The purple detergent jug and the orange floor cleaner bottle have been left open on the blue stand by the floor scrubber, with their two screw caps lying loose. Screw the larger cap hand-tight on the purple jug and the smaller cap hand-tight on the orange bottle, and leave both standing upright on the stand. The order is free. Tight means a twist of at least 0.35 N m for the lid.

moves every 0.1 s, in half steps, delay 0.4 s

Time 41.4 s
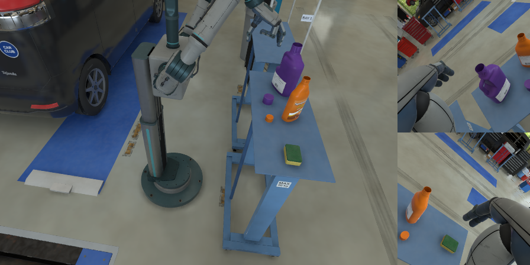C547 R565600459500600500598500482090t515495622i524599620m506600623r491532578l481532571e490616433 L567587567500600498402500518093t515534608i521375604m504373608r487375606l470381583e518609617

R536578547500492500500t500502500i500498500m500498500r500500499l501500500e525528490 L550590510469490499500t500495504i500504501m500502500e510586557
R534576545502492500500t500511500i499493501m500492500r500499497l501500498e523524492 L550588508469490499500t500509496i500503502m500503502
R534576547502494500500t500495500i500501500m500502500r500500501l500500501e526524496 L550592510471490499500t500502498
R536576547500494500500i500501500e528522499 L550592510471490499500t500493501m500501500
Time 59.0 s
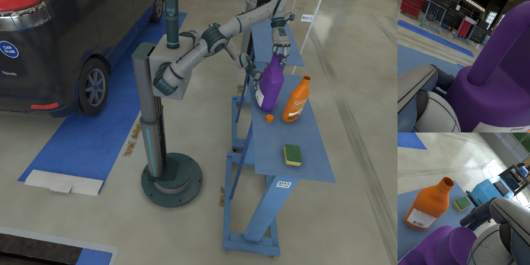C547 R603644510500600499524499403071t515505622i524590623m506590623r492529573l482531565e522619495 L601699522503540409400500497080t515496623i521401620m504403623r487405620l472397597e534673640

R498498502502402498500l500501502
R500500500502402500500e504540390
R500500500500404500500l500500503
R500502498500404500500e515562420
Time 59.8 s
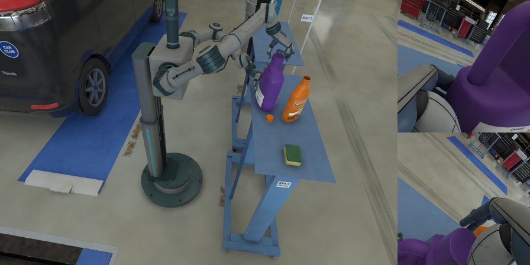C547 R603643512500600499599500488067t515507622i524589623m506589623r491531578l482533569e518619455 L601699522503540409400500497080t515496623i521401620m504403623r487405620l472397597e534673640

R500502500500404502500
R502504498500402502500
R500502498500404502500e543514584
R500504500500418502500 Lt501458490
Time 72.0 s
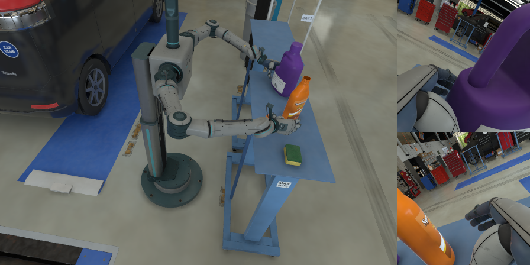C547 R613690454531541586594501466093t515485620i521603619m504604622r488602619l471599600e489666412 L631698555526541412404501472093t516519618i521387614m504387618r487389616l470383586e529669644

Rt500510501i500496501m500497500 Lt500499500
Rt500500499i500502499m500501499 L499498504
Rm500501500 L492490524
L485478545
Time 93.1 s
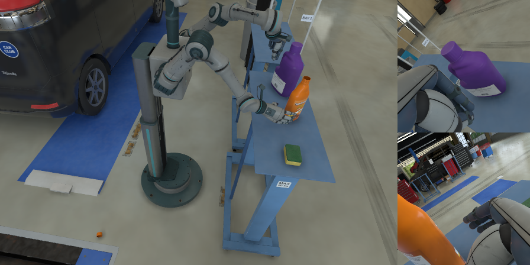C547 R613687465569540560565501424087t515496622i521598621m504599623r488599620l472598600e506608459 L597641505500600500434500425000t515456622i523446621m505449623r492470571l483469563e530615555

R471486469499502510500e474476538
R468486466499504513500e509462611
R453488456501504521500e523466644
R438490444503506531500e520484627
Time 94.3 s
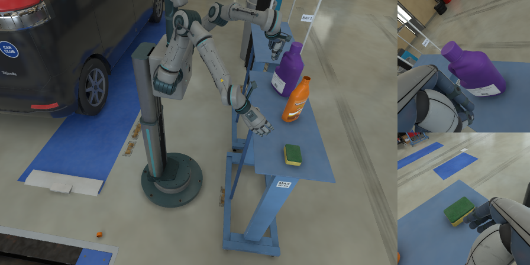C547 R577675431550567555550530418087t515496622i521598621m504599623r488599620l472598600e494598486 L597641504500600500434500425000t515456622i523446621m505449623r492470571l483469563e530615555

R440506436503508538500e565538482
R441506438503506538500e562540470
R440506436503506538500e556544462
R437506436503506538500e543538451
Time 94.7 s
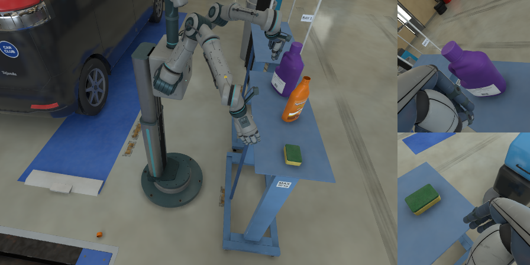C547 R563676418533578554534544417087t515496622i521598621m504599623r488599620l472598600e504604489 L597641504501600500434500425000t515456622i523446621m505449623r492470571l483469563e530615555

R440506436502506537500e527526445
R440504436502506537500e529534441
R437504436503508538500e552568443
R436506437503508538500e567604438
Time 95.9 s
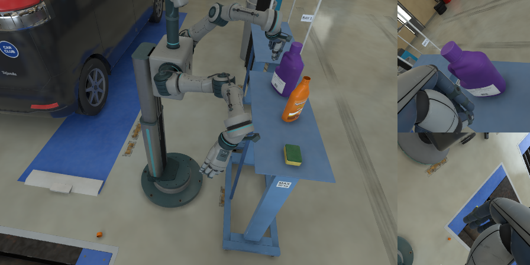C547 R523678378475578558476553419087t515496622i521598621m504599623r488599620l472598600e534648454 L597641504501600500434500425000t515456622i523446621m505449623r492470571l483469563e530615555

hold
hold
hold
hold
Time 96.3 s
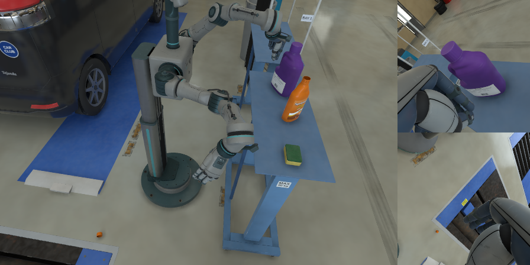C547 R518679373468575558470551419087t515496622i521598621m504599623r488599620l472598600e531662443 L597641504501600500434500425000t515456622i523446621m505449623r492470571l483469563e530615555

hold
Rt500499500i501501500m500501500r500495501l500499501
Rt500496500i502503499m501503500r500475499l501486505
Rt500495500i502505499m502505500r501446483l504460502
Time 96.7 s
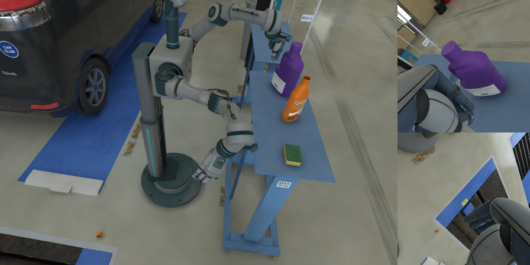C547 R518679373468575558471551419087t515496622i521598621m504599623r488599620l472598600e531662443 L597641504500600500434500425000t515456622i523446621m505449623r492470571l483469563e530615555

Rt500495500m502505500r503441463l508443484
Ri501503499m501504500r504459465l508450468
Rr504484477
Rr501496493l503491481
Rr500499497l501499494
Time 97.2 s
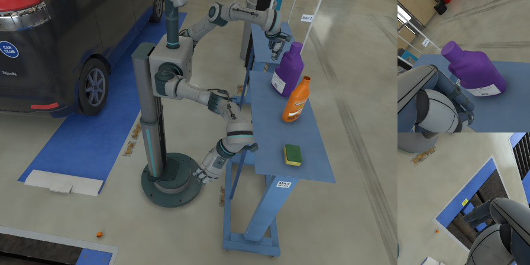C547 R518679373468575558471551419093t515493622i523601620m505601623r486574619l473583606e531662443 L597641504500600500434500425000t515456622i523446621m505449623r492470571l483469563e530615555

R488506503497502499500t500511500i500490503m500489500r500498494l501499496 L498500504t500498499i500499500m500500499r500500499l501500502
R465518505494508499500t500512500i500489503m500488500e509514513 L493502514500504500500t500510501i501490502m501489501r500499502l500500503
R444534505490512495500t500511500i500489503m500489500 L486502526500506500500t499524502i502479503m501478501r500500504l500499506
R424548508484514494500t500512500i500489502m500489500 L479504537500508500500t499529501i500480502m501476500r500500505
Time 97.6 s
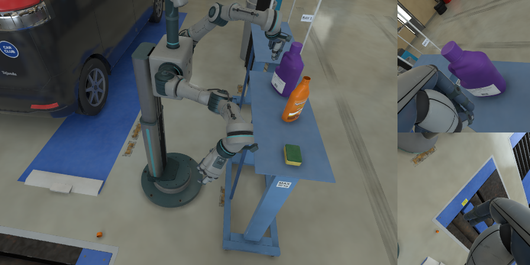C547 R518679373468575558471551419093t515491622i524603619m506605623r491533584l480533576e531662443 L597641504500600500434500425000t515456622i523446621m505449623r492470571l483469563e530615555

R411556509480516494500t500506500i500498500m500497500r500500499l501500500 L473504543500510500500i499485500m500481499r500499503l500499505
R406558508479518492500t501518499i499493501m500491499r500499497l501500498 L473504543500510500500i499490499m500489499r500499502
R407558507479518492500t500501500i500497500m500496500r500500499l501500500 L474504541501510502500t500504499i500494499r500499501l500499502
R407560507480518494500t500499500 L474504541501510502500l500499502e497486566
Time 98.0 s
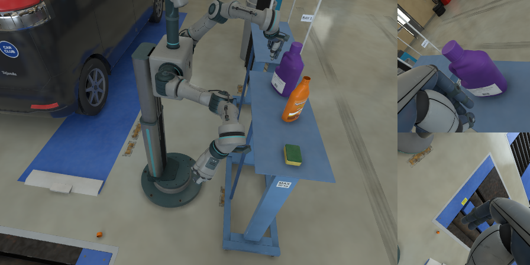C547 R514682374471577557468549419080t515500622i524595622m506595623r491531579l481532571e532666445 L596642506501600500433500426003t515460622i524441622m506443623r492470573l483469564e530612560

R407560507481518493500t500497500i500498500m500497500 L475506542501510502500e498492568
R408558509480518491500t501516497i499491500m500490498r500499497l501500498 L476506544500510500500
R406560513479518492500t500503500i500498500m500498500r500500499l500501501e457578496 L474504545500510500500
R405558515479518492500t500496500i500502500m500503500r500500501e452576500 L473504543499510503500
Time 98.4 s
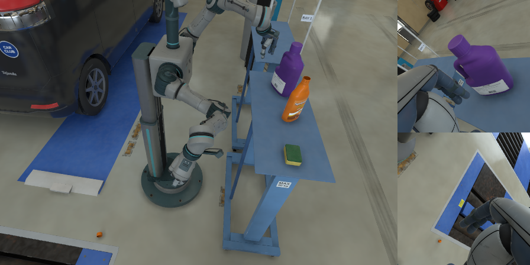C547 R493696375484587547459538417056t515515622i523586623m506585623r491531577l482532569e530683446 L590643516501600500427501432050t515485622i524420624m506420623r492469578l482468569e527606574

R405556515479518492500r500501501 L476504544501510502500
R406556517479518492500 L476506544501510502500
R408554519479518492500t500498500 L475506542501508502500
R407552522479518492500e454552510 L475504542501508502500
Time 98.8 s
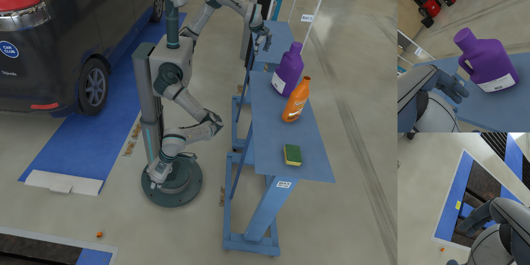C547 R473709376495594535450528418044t516520621i523580623m506579622r491531577l482532569e523699445 L584644526501600500422501437051t515485622i524419623m506419623r492469578l482468570e526605589

R406552524479518492500e454546510 L475504542500510500500
R405550525480518494500e460536509 L476504544500510500500
R406550527479520492500e467528504 L476504544501510502500
R406548531479520492500e469520501 L476506541501510502500
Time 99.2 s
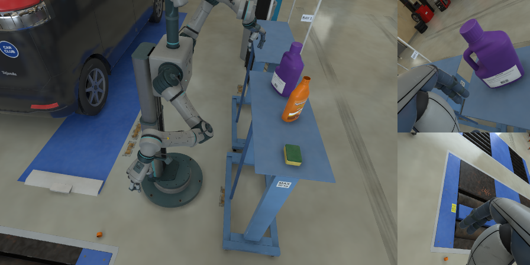C547 R453721380505598520441519422060t515510622i523585623m506585623r491532578l482533570e513712445 L579645535500600500418500443051t515485622i524419623m506419623r492469578l482468570e523605601

R404548533479518492500e471514492 L476506541501510502500
R406546534480518494500e470510486 L475504542500510500500e493530552
R408546535480518494500e468506483 L475504542500510500500e498538553
R406544539479518492500e460504478 L476506544501510502500e498540549
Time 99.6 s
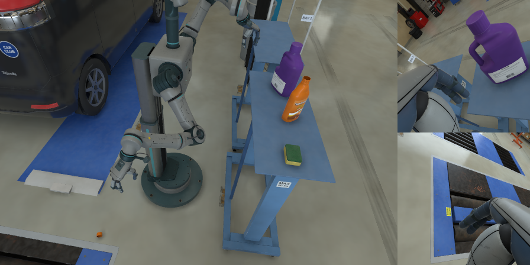C547 R435731384512599506432512427060t515510622i523585623m506585623r491532578l482533570e504720446 L574646543501600499414500449051t515485622i524419623m506419623r492469578l482468570e520608614

R407542540479518492500e452502474 L476506544501510502500e491536546
R405542541480518494500e447502472 L475506542503510501500e488538544
R408542542481518493500e442500476 L475504539503508501500e491538539
R408540542480518491500e432500479 L479504535501508502500e495538534
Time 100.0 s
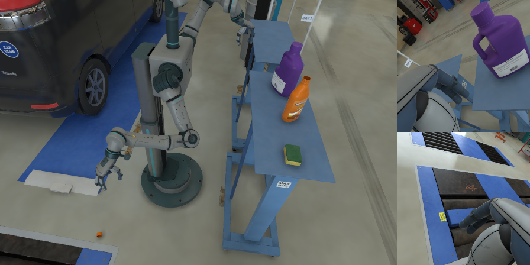C547 R414741390517598488423506436060t515510622i523585623m506585623r491532578l482533570e497722443 L568647552501600499410500456051t515485622i524419623m506419623r492469578l482468570e518615626

R409536544481518493500e428500484 L485504529500506500500
R409536547480518494500e423502490 L490502521500504500500
R409536547480516494500e419502500 L491500513501504502500
R409536546481516493500e415502509
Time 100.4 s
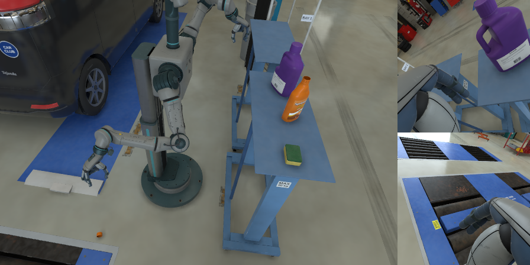C547 R391751400521593469415501448060t515510622i523585623m506585623r491532578l482533570e484723438 L562648563500600500407500463051t515485622i524419623m506419623r492469578l482468570e516624635

R409536546481518493500e416502518
R410538545481518493500e417504527
R415536542483516492500
R425530538484516494500
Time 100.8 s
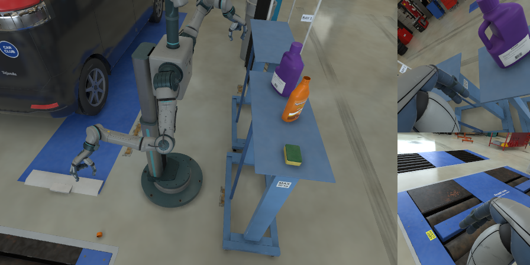C547 R371758409521585452409499459060t515510622i523585623m506585623r491532578l482533570e467723436 L560649568500600499406500467051t515485622i524419623m506419623r492469578l482468570e515629640

R439524532488514496500
R457520522493508497500
R473514513496506498500
R487508506
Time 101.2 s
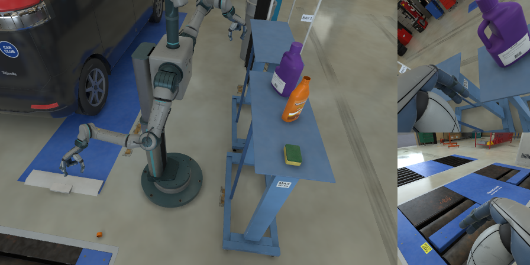C547 R353764418519577439405500470060t515510622i523585623m506585623r491532578l482533570e449724442 L560649568500600500405500467051t515485622i524419623m506419623r492469578l482468570e515629640

hold
R502500499500500500500
R502500499
L500502500
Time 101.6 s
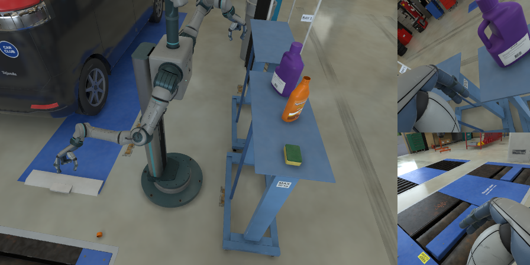C547 R340768424516571431402501478060t515510622i523585623m506585623r491532578l482533570e439723447 L560649568500600500405500467051t515485622i524419623m506419623r492469578l482468570e515629640

R500506500 L500506500
R500514500e500514500 L500512500e500512500
R500520500e500524500 L500518500e500522500
R500524500e502528499 L500524500e500526500
R500530500e500532500 L500530500e500530500
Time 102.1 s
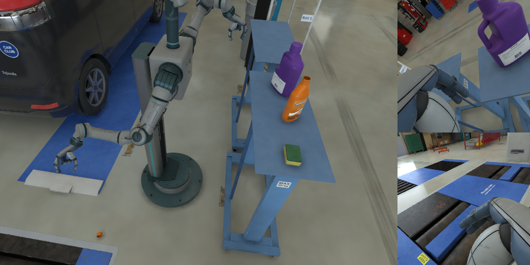C547 R340769425516571431402501479060t515510622i523585623m506585623r491532578l482533570e439723448 L560649568500600500405500467051t515485622i524419623m506419623r492469578l482468570e515629640

R500538500e500538500 L500538500e500538500
R500542500e500542500 L500544500e500542500
R500546500e500542500 L500548500e501544502
R500554500e499542503 L500552500e501546502
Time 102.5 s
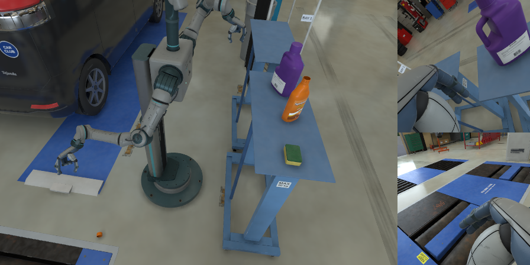C547 R340773425516571431402501479060t515510622i523585623m506585623r491532578l482533570e439727448 L560653568500600500405500467051t515485622i524419623m506419623r492469578l482468570e515633640

R500548500e499542503 L500546500e501544502
R500538500e500540500 L501540502e500540500
R500538500e502540499 L501538502e500540500
R500540500e500540500 L500540500e500540500
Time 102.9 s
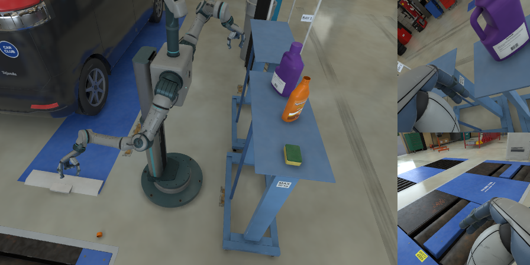C547 R340782425516571431402501479060t515510622i523585623m506585623r491532578l482533570e439736448 L560662568500600500405500467051t515485622i524419623m506419623r492469578l482468570e515642640

R500542500e500540500 L500540500e500540500
R500538500e499540498 L500538500e499538498
R500540500e500542500 L500540500e500540500
R500538500e500540500 L500540500e500540500
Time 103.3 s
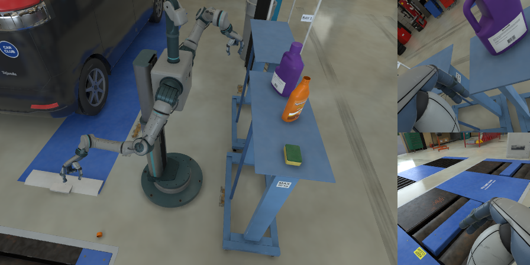C547 R340792425516571431402501479060t515510622i523585623m506585623r491532578l482533570e439745448 L560672568500600500405500467051t515485622i524419623m506419623r492469578l482468570e515651641

R500542500e500540500 L500542500e500540500
R500542500e500540500 L500542500e500540500
R500540500e500540500 L500540500e500540500
R500538500e500540500 L500538500e500540500
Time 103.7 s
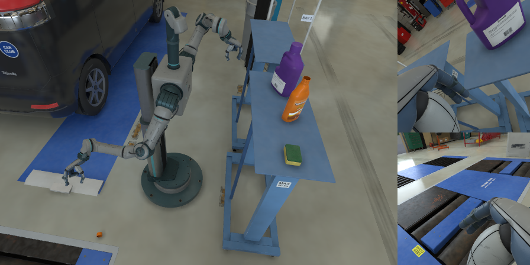C547 R340800425516571431402501479060t515510622i523585623m506585623r491532578l482533570e439753448 L560680568500600500405500467051t515485622i524419623m506419623r492469578l482468570e515660640

R500538500e500542500 L500538500e500540500
R500538500e500540500 L500538500e500540500
R500540500e499540498 L500540500e500540500
R500544500e500540500 L500544500e500542500
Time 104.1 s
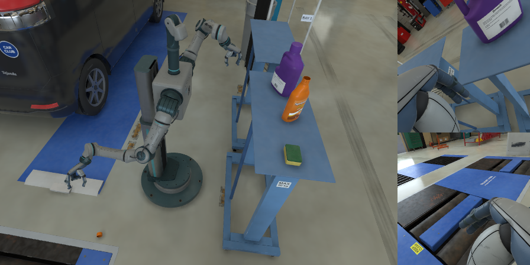C547 R340809425516571431402501479060t515510622i523585623m506585623r491532578l482533570e439762448 L560689568500600500405500467051t515485622i524419623m506419623r492469578l482468570e515669641

R500544500e500542500 L500544500e500542500
R500540500e500542500 L500540500e500540500
R500538500e500540500 L500538500e500540500
R500540500e500540500 L500538500e500540500
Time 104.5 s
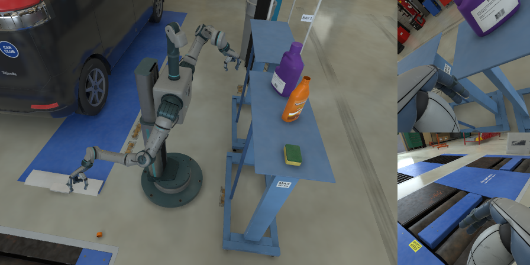C547 R340818425516571431402501479060t515510622i523585623m506585623r491532578l482533570e439771448 L560698568500600500405500467051t515485622i524419623m506419623r492469578l482468570e515677641

R500540500e500540500 L500540500e500540500
R500542500e500540500 L500542500e500540500
R500540500e500540500 L500542500e500540500
R500538500e500540500 L500538500e500540500
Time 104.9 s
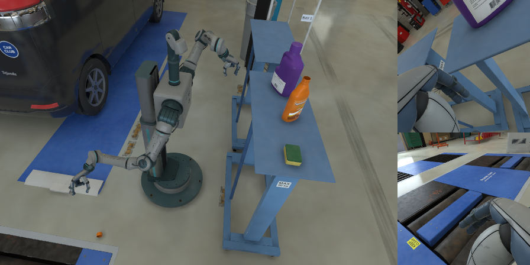C547 R340827425516571431402501479060t515510622i523585623m506585623r491532578l482533570e439780448 L560707568500600500405500467051t515485622i524419623m506419623r492469578l482468570e515686641

R500540500e500540500 L500540500e500540500
R500540500e500540500 L500538500e500540500
R500538500e500540500 L500538500e500540500
R500538500e500540500 L500540500e500538500
